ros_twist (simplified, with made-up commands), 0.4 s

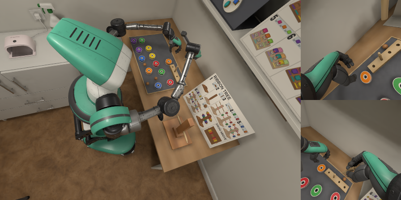R 629 128 1073, -6 27 -96, 96 26 1, 3, tips 15 37 124, 24 53 125, 6 56 125, -10 42 56, -22 42 51. L 632 296 944, -1 0 -100, -98 18 1, 28, tips 15 -25 124, 23 -68 125, 6 -69 125, -10 -41 66, -21 -39 60. Base. Camera 92 -413 1783, 24 37 -90, 94 -30 13

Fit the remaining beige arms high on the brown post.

right_twist: {linear: {x: -0.003, y: -0.009, z: 0.151}, angular: {x: 0.26, y: 0.07, z: -0.06}}
right_gripper: {position: 0.000}
right_thumb: {thumb_x: 0.001, thumb_y: 0.003, thumb_z: -0.001}
right_index: {index_x: 0.000, index_y: 0.000, index_z: 0.000}
right_middle: {middle_x: 0.000, middle_y: 0.000, middle_z: 0.000}
right_ring: {ring_x: 0.000, ring_y: 0.000, ring_z: 0.000}
right_little: {little_x: 0.000, little_y: 0.000, little_z: 0.000}
left_twist: {linear: {x: -0.002, y: -0.066, z: -0.012}, angular: {x: 0.00, y: 0.00, z: 0.00}}
left_gripper: {position: 0.028}
left_thumb: {thumb_x: 0.000, thumb_y: 0.000, thumb_z: 0.000}
left_index: {index_x: 0.000, index_y: 0.000, index_z: 0.000}
left_middle: {middle_x: 0.000, middle_y: 0.000, middle_z: 0.000}
left_ring: {ring_x: 0.000, ring_y: 0.000, ring_z: 0.000}
left_little: {little_x: 0.000, little_y: 0.000, little_z: 0.000}
cmd_vel: {linear: {x: 0.000, y: 0.000}, angular: {z: 0.000}}
